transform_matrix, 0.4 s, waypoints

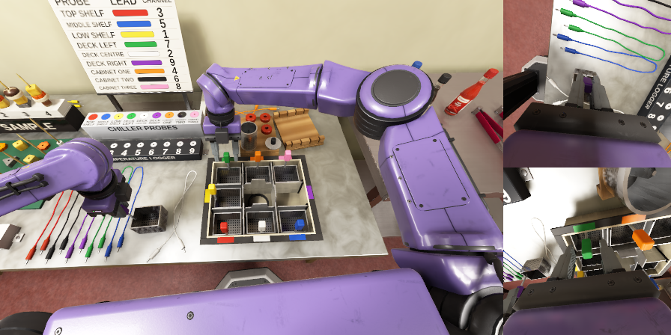R 483 32 129, -23 1 -97, -6 -100 0, 46. L 345 311 122, -1 20 -98, 100 1 0, 16. Base. Head -6 57. Camera 119 -7 622, 54 -5 -84, -10 -100 0
right matrix: 0.970 -0.062 -0.234 0.483 -0.060 -0.998 0.014 0.032 -0.234 0.000 -0.972 0.129; gripper: 0.046
left matrix: -0.010 1.000 -0.006 0.345 0.980 0.011 0.198 0.311 0.198 -0.004 -0.980 0.122; gripper: 0.016
base: 0.000 0.000 0.000
head: -0.100 1.000

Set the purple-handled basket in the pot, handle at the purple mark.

right matrix: 0.972 -0.062 -0.226 0.484 -0.061 -0.998 0.012 0.029 -0.227 0.002 -0.974 0.158
left matrix: 0.095 0.995 0.022 0.346 0.976 -0.097 0.196 0.307 0.198 0.003 -0.980 0.155; gripper: 0.000
head: -0.101 0.999
